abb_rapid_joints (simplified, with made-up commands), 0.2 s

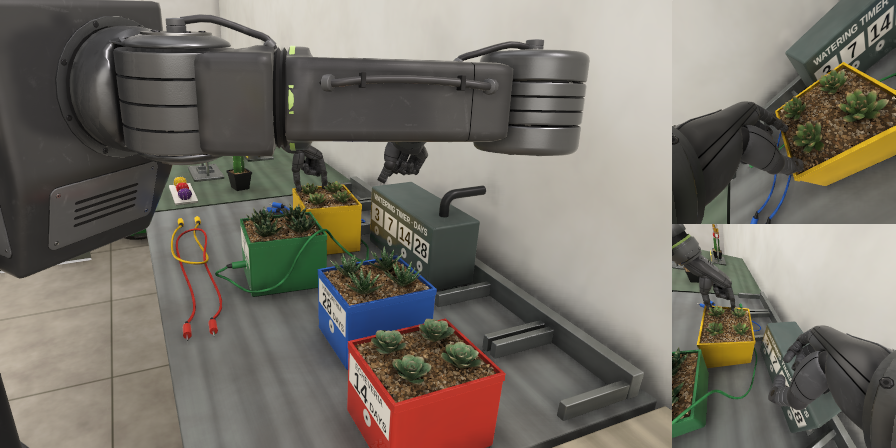R joints 89 56 -98 105 72 -42 55, 564 -169 1019, -5 35 -93, 99 14 0, 11, tips 14 23 90, 15 56 91, 5 36 62, -8 34 56, -18 33 51. L joints 80 20 -97 53 98 -40 -8, 680 75 933, -4 -6 -100, -79 61 0, 27, tips 14 -15 106, 17 -74 108, 5 -37 56, -8 -34 50, -18 -34 45. Torso joints 772. Base. Camera -236 -554 1300, 79 48 -38, 52 -85 1
T_ROB_R: MoveAbsJ [88.8,56.3,-97.6,104.6,72.2,-42.3,55.0], v10, fine, tool0;
T_ROB_R: g_MoveTo 11.0;
T_ROB_R: Set_thumb [14.0,22.6,90.3];
T_ROB_R: Set_index [14.7,56.1,91.5];
T_ROB_R: Set_middle [4.8,36.3,62.1];
T_ROB_R: Set_ring [-8.0,33.8,55.7];
T_ROB_R: Set_little [-17.9,32.9,50.5];
T_ROB_L: MoveAbsJ [80.3,20.1,-96.9,52.8,97.9,-39.6,-8.0], v10, fine, tool0;
T_ROB_L: g_MoveTo 27.4;
T_ROB_L: Set_thumb [13.9,-15.2,106.4];
T_ROB_L: Set_index [17.3,-73.8,107.7];
T_ROB_L: Set_middle [5.0,-36.5,55.7];
T_ROB_L: Set_ring [-8.0,-34.0,50.4];
T_ROB_L: Set_little [-17.7,-33.6,45.4];
Set_torso [772.1];
Set_base [0.0,0.0,0.0];

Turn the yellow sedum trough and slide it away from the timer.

T_ROB_R: MoveAbsJ [88.9,56.1,-97.6,104.5,72.1,-42.4,55.1], v10, fine, tool0;
T_ROB_R: g_MoveTo 11.1;
T_ROB_R: Set_thumb [13.9,21.7,90.4];
T_ROB_R: Set_index [14.4,56.7,91.5];
T_ROB_R: Set_middle [4.7,36.3,62.3];
T_ROB_R: Set_ring [-8.1,33.4,56.1];
T_ROB_R: Set_little [-17.8,33.0,50.5];
T_ROB_L: MoveAbsJ [81.2,23.9,-99.7,58.0,93.7,-37.0,2.7], v150, fine, tool0;
T_ROB_L: g_MoveTo 44.1;
T_ROB_L: Set_thumb [12.9,-0.2,105.4];
T_ROB_L: Set_index [13.3,-78.8,106.7];
T_ROB_L: Set_middle [4.9,-37.5,54.7];
T_ROB_L: Set_ring [-8.9,-35.0,49.4];
T_ROB_L: Set_little [-17.7,-34.7,44.4];
Set_base [0.1,0.1,0.0];
